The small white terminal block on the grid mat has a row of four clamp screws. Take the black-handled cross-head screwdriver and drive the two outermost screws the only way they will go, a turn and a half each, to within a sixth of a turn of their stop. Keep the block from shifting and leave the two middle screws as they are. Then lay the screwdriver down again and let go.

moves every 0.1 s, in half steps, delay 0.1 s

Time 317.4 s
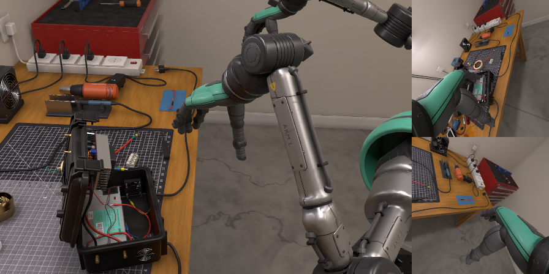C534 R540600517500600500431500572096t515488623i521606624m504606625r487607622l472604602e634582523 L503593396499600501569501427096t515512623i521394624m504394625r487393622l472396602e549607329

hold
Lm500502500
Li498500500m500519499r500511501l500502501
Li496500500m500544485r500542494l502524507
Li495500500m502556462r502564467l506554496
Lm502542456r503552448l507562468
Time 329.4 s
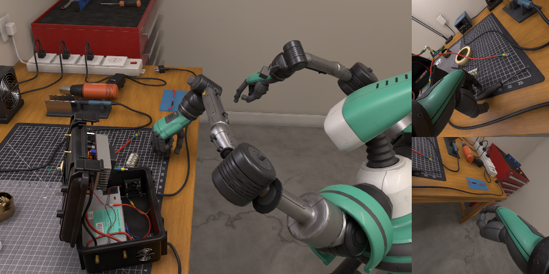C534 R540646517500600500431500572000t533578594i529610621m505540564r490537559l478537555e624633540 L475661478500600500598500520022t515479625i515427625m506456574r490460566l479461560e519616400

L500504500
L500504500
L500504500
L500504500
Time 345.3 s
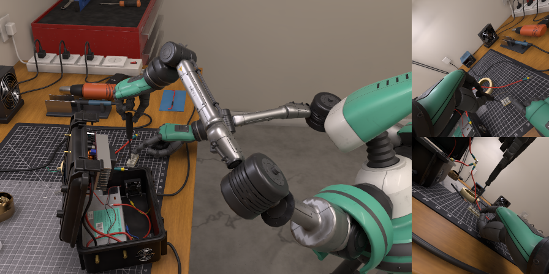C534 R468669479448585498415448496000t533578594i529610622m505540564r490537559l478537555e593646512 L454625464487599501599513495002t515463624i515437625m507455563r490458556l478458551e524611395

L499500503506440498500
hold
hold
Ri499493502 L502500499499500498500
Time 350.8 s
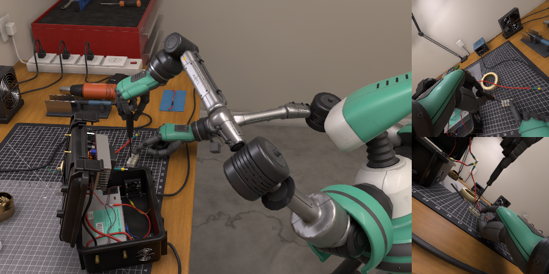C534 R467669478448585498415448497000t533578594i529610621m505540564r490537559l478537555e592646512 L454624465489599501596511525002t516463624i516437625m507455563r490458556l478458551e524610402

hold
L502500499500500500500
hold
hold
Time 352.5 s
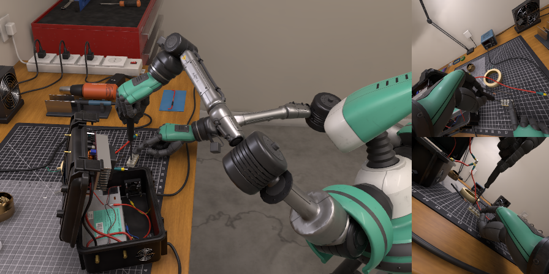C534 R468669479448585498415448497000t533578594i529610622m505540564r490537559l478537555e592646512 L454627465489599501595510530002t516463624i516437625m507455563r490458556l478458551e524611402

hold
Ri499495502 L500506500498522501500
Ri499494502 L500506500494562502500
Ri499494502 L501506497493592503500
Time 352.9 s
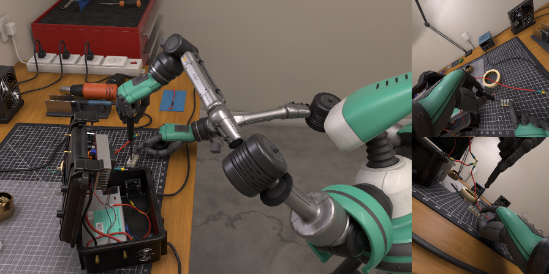C534 R468669479448585498415448497000t533578594i529610621m505540564r490537559l478537555e592646512 L455627465488599501599512512002t516463624i516437625m507455563r490458556l478458551e523612396

L499506498492604506500
L501504502492606506500
L501504502492606506500
L499506498492606506500
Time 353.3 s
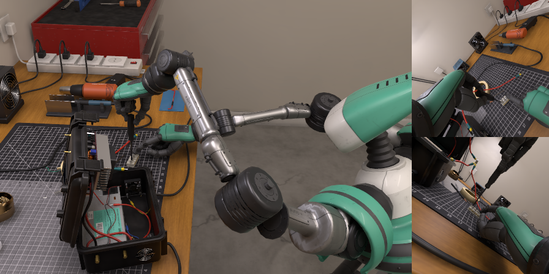C534 R468669479448585498415448497000t533578594i529610621m505540564r490537559l478537555e592646512 L455627465486599503581514443002t516463624i516437625m507455563r490458556l478458551e519621383

L498504496492608508500
Ri499494503 L497504499492608508500
L496504500493606505500
L496504502495584504500
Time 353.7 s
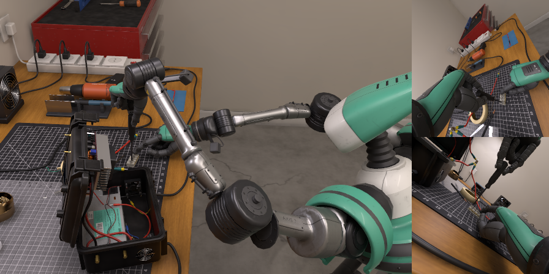C534 R468669478448585498415448497000t533578594i529610622m505540564r490537559l478537555e592646512 L455627464485599508521511403002t516463624i516437625m507455563r490458556l478458551e515626387

L498506501499546503500
hold
hold
hold
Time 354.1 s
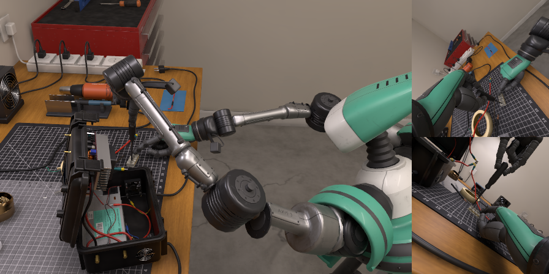C534 R468669478448585498415448497000t533578594i529610622m505540564r490537559l478537555e592646512 L455627464485598510501510401002t516463624i516437625m507455563r490458556l478458551e514626391

Ri500494501
hold
Ri500495501
hold
Ri500494502 L497506499500498500500
L498506496500494500500
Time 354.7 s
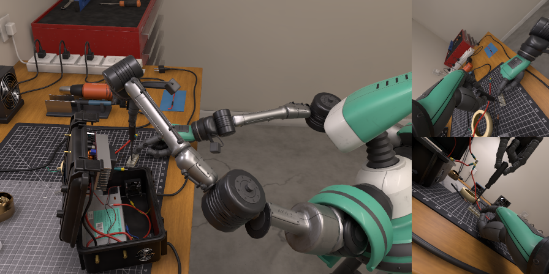C534 R468669479448585498415448497000t533578594i529610621m505540564r490537559l478537555e592646512 L455627464485598510501511401002t516463624i516437625m507455563r490458556l478458551e514626391

L498498494502488499500
Ri499494502 L498488496501482497500
L500484500503462497500
L502488504505434496500
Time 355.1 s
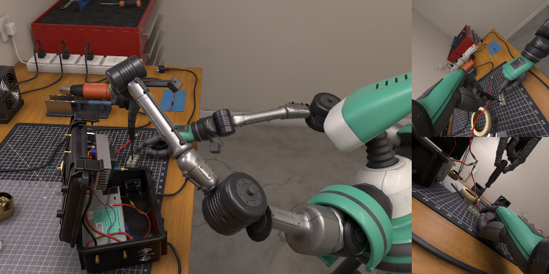C534 R467669479448585498415448497000t533578594i529610621m505540564r490537559l478537555e592646512 L454626464485599509517511402002t516463624i516437625m507455563r490458556l478458551e515625388

L501494502507412495500
L499498503508404494500
Ri499494503 L500500504508402494500
L500500504508402494500
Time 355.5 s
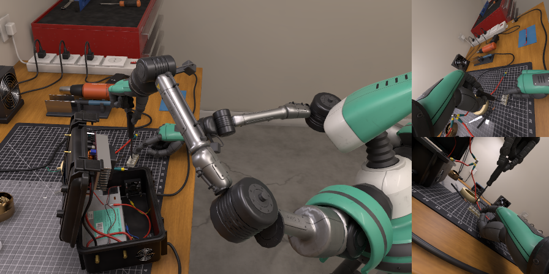C534 R467669478448585498415448497000t533578594i529610621m505540564r490537559l478537555e592646512 L454625464485599505572514432002t516463624i516437625m507455563r490458556l478458551e519621383

L499500503508400494500
Ri499494502 L497498503508400494500
L497498503508402494500t503482493i502520493
L497498503508402494500e505472589
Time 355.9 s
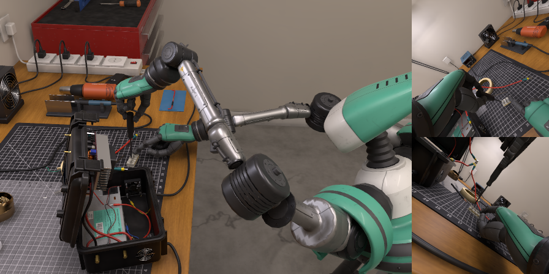C534 R468669478448585498415447497000t533578594i528610622m505540564r490537559l478537555e592646512 L454624464487599502599513495002t516463624i516437625m507455563r490458556l478458551e524611392

Ri500495502 L497500503507422495500
L499502503503458497500
Ri500495501
hold
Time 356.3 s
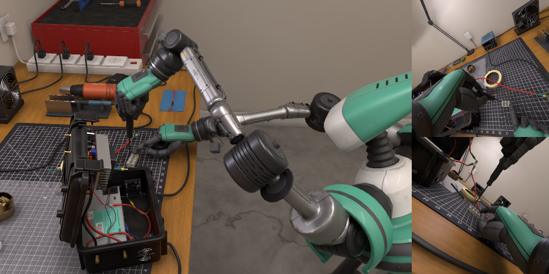C534 R468669479448585498415447497000t533578594i529610622m505540564r490537559l478537555e592646512 L454624465489599501595511530002t518463624i515437625m507455563r490458556l478458551e524610402

Ri499495501
hold
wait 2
L499502503497500497500
L499504503495500493500
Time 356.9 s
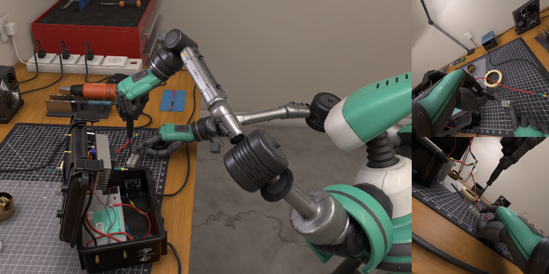C534 R467669479448585498415448497000t533578594i529610621m505540564r490537559l478537555e592646512 L454624465489599501595510530002t518463624i515437625m507455563r490458556l478458551e524610403

Ri500494502 L499504503496500495500
Lt500482493
L500504500
L500508500
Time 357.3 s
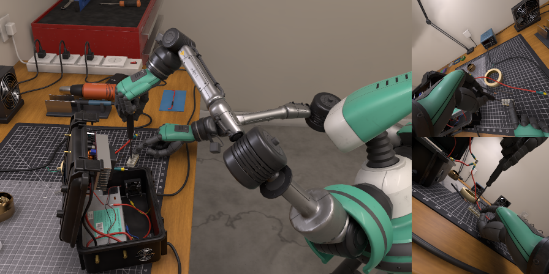C534 R467669479448585498415448497000t533578594i529610621m505540564r490537559l478537555e592646512 L454625465491600499595509530002t517463624i515437625m507455563r490458556l478458551e524610404

Ri499494503 L500512500
L500510500
L500506500
Ri499495502
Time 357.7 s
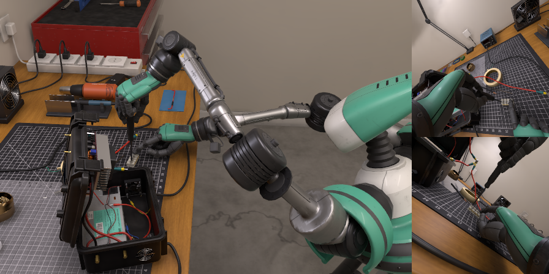C534 R468669478448585498415448497000t533578594i529610622m505540564r490537559l478537555e592646512 L454627465491600499595509530002t517463624i515437625m507455563r490458556l478458551e524610404

Ri500496501 L497506499
hold
hold
Ri499494502
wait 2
L498506501497522499500
L498506501494562502500
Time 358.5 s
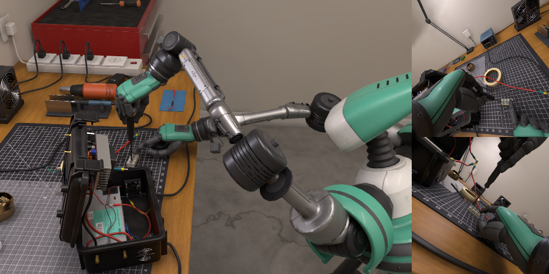C534 R468669479448585498415448497000t533578594i529610621m505540564r490537559l478537555e592646512 L454627465491600499596509525002t517463624i515437625m507455563r490458556l478458551e523610402

L500506500493592503500
Ri499493502 L501504497493604503500
L500504500493606503500
L500504500493608505500
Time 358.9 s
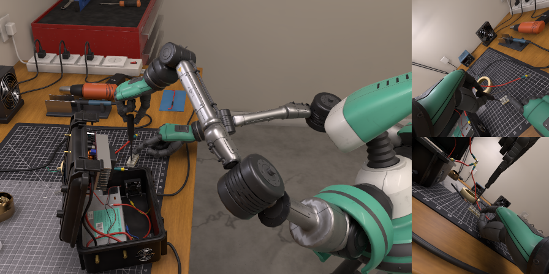C534 R468669478448585498415448497000t533578594i528610621m505540564r490537559l478537555e592646512 L454627465488599500590511459002t517463624i515437625m507455563r490458556l478458551e520618387

L500504500492608506500
Ri500494502 L499506498492606506500
L497504499493606503500
L497504497493606503500
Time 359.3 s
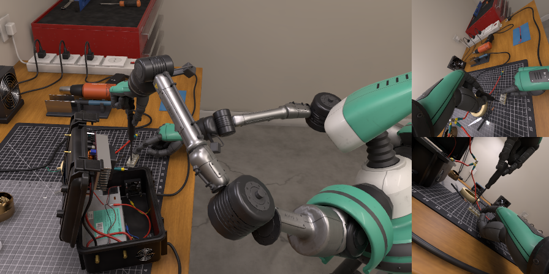C534 R468669478448585498415448497000t533578594i529610621m505540564r490537559l478537555e592646512 L455627465485599503539509408002t517463624i515437625m507455563r490458556l478458551e516624386

L497504499495586504500t500483493i504521492
L498506501499546503500
hold
L497506499499502498500
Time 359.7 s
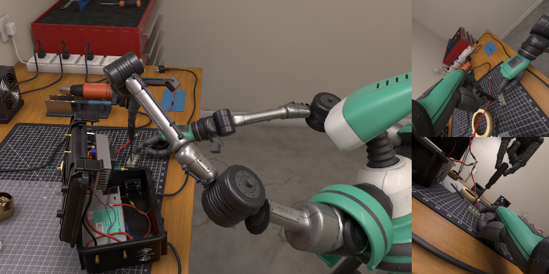C534 R468669479448585498415448497000t533578594i529610621m505540564r490537559l478537555e592646512 L454627465485599507501507400002t515463624i516437625m507455563r490457556l478458551e514625393

Ri499494502
hold
hold
hold
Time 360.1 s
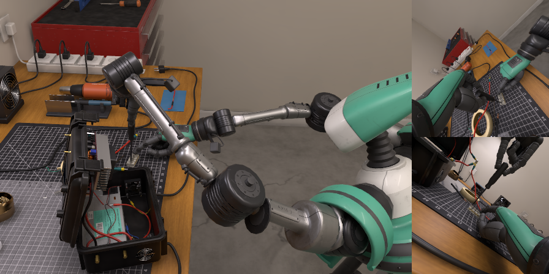C534 R468669478448585498415448497000t533578594i529610621m505540564r490537559l478537555e592646512 L454627465486599507501507400002t514463623i517437625m507455563r490457556l478458551e514625394

L498506496500496500500
L498504494500492500500t503482494i502520493
L498494494500484500500
L499484498501474497500
L501484502504448498500t504481493i503519493
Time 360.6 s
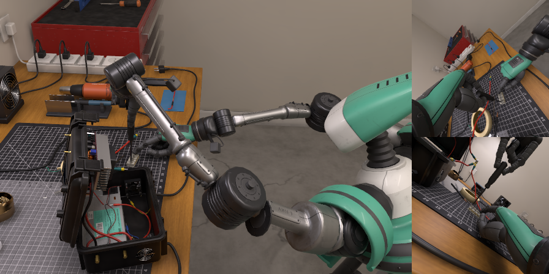C534 R467669478448585498415448497000t533578594i529610621m505540564r490537559l478537555e592646512 L454627464485599506509507401002t515464624i515438625m507455563r490457556l478458551e515624391

L501490502506420498500
L501498502507406497500
L501500502509402496500
L500500504509402496500
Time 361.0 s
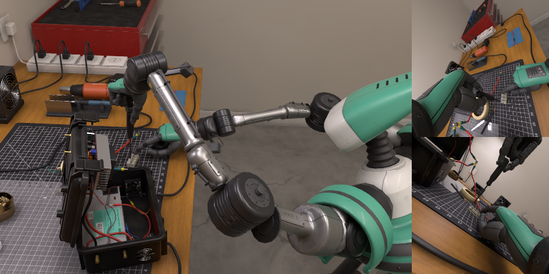C534 R467669478448585498415448497000t533578594i529610621m505540564r490537559l478537555e592646512 L454625464485599502559511420002t516464624i515438625m507455563r490457556l478458551e519621384

L500498504509402496500
L499500503508400494500
L499500503507400495500
L498498501507400497500e512468580
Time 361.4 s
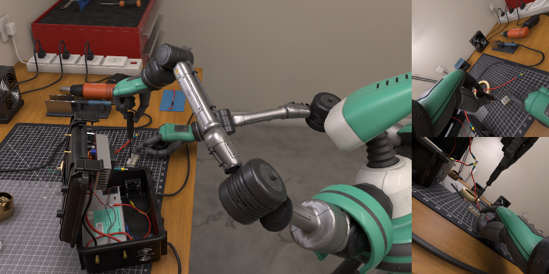C534 R467669478448585498415448497000t533578594i529610621m505540564r490537559l478537555e592646512 L454625464488599500597512478002t516464624i515438625m507455563r490457556l478458551e523612392

L499498503507408497500e502486586
L499500503506440498500
hold
hold
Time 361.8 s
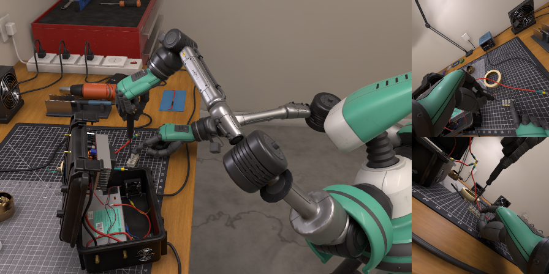C534 R467669479448585498415448497000t533578594i529610621m505540564r490537559l478537555e592646512 L454624465490599499595510529002t516464624i515438625m507455563r490457556l478458551e524610404

hold
Ri500494503
hold
hold
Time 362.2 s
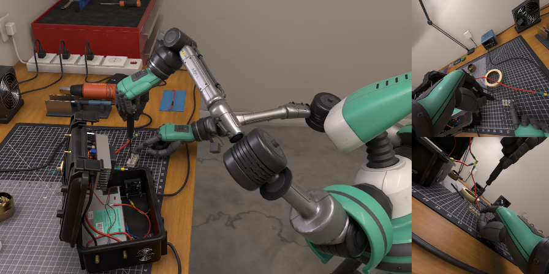C534 R467669479448585498415448497000t533578594i529610622m505540564r490537559l478537555e592646512 L454624465490600499595510529002t516464624i515438625m507455563r490457556l478458551e524610404

hold
Ri499493502 L501504502
L502506504
L501508502
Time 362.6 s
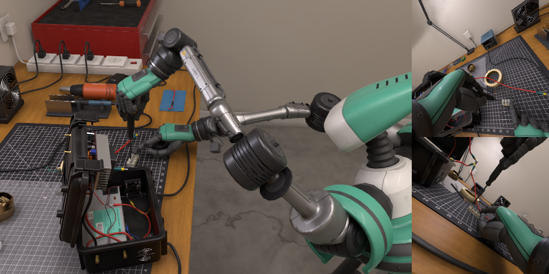C534 R467669479447585498415447497000t533578594i529610622m505540564r490537559l478537555e592646512 L455625465490600499595510529002t516464624i515438625m507455563r490457556l478458551e524610404

Ri499496501 L500508500
Ri499495501 L500510500
L500510500
L500508500
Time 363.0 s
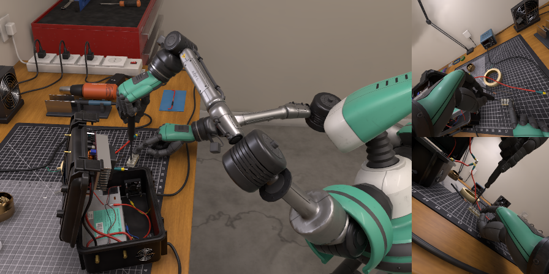C534 R467669478448585498415448497000t533578594i529610621m505540564r490537559l478537555e592646512 L455627465490600499595510529002t516464624i515438625m507455563r490457556l478458551e524610403

hold
hold
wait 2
L498506501497522499500
L500506500494560500500
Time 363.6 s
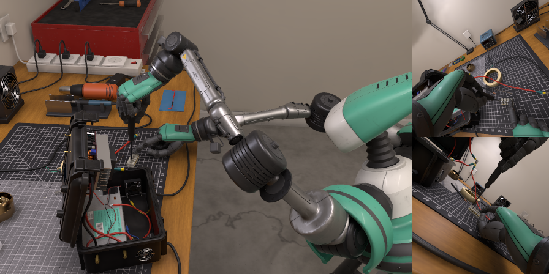C534 R468669478448585498415448497000t533578594i529610621m505540564r490537559l478537555e592646512 L455627465490599499595510528002t516464624i515438625m507455563r490457556l478458551e523611401

L499506498490592502500
Ri500494503 L501504497490604502500
L500506500490606502500
L501506502490606502500
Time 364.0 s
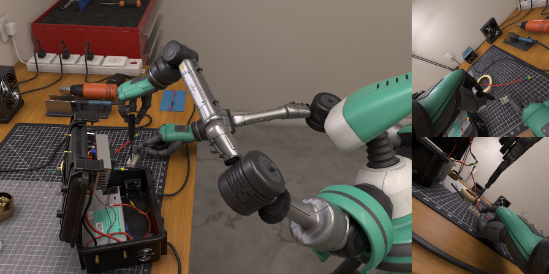C534 R468669478448585498415448497000t533578594i529610621m505540564r490537559l478537555e592646512 L455627465488599499594511467002t516464624i515438625m507455563r490457556l478458551e520618387

Ri500495502 L500504500490606502500
Ri499494502 L497504499491606504500
L497506497491608504500
L497506497491608504500
